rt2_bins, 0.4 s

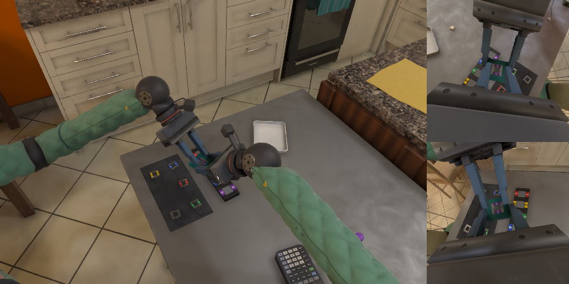R 630 -214 908, 19 78 -60, 97 -24 0, 49. L 635 -191 923, -15 -68 -72, -97 25 -3, 29. Camera 110 -482 1600, 63 29 -72, 41 -91 -1

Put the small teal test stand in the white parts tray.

0 130 128 127 128 128 128 155 132 142 144 128 128 128 189
